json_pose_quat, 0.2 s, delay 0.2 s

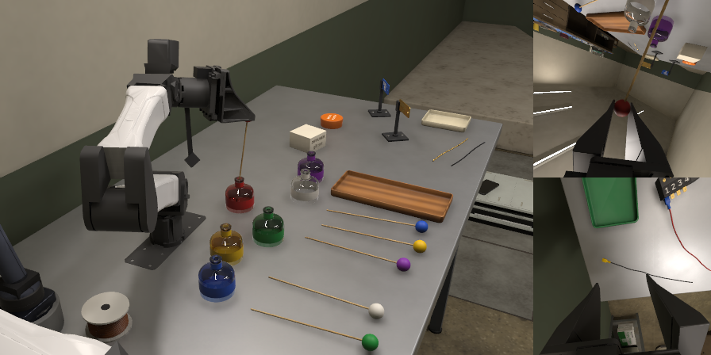R 399 -295 114, -7 0 -100, 1 100 0, 75. L 153 480 209, 71 69 -15, -71 69 -13, 24. Camera 593 -432 608, -35 81 -47, 92 40 0
{"right": {"position": [0.399, -0.295, 0.114], "rotation": [0.036, -0.006, -0.999, -0.002], "gripper": 0.075}, "left": {"position": [0.153, 0.480, 0.209], "rotation": [0.618, -0.332, 0.682, 0.206], "gripper": 0.024}}

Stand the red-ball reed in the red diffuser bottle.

{"left": {"rotation": [0.618, -0.332, 0.683, 0.205], "gripper": 0.061}}
